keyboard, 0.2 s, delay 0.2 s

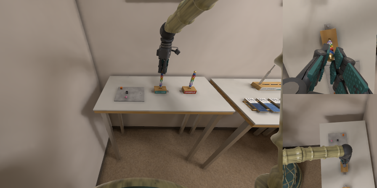R 143 319 661, 0 100 0, -45 0 -89, 13. Camera 498, 0 62 78, 100 0 0

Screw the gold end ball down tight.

> z29
